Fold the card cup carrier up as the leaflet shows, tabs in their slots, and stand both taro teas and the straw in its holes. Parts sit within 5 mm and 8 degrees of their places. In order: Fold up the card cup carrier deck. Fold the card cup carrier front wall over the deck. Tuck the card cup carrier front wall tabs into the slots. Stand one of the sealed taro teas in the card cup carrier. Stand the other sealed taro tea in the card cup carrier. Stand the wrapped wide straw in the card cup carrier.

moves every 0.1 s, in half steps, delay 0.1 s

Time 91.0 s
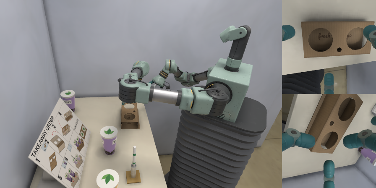C532 R526672529449582473415447497045t500470632i526516633m473515633e602665578 L489666505469594514448471580108t500563647i554469647m447469647e495606425

L463490386508500513500
L462494380506500509500
L458494378502500504500
L458496378498500499500
L457498377494500491500
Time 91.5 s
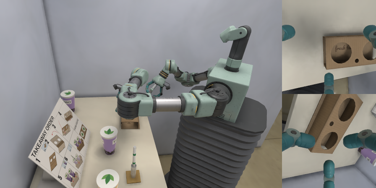C532 R526672529449582473415447497045t500470632i526516633m473515633e602665578 L481665482462591519451463579108t500563647i554469647m447469647e498609399

L458500375491500484500
L457502377487500476500
L456504381485500470500
L459508391482500466500
L463512406480500462500
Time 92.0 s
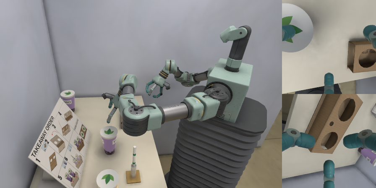C532 R526672529449582473415447497045t500470632i526516633m473515633e602665578 L472666458474596512447476581108t500563647i554469647m447469647e504609382

L473518427480500462500
L479524449482500466500
L489538470487500476500
L494546484
L500538493
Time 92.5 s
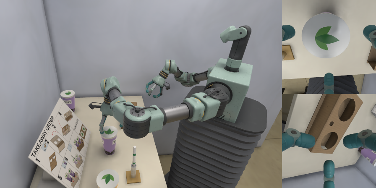C532 R526672529449582473415447497045t500470632i526516633m473515633e602665578 L468671446497600501444497583108t500563647i554469647m447469647e503610383

hold
L503506500
hold
hold
hold
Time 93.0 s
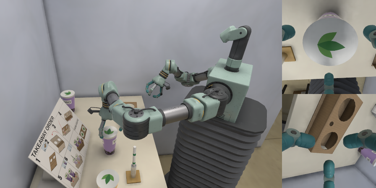C532 R526672529449582473415447497045t500470632i526516633m473515633e602665578 L467675445498600500444499583108t500563647i554469647m447469647e503612383

hold
hold
L503496502
L502496504
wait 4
L504498501
L506502499
L507506500
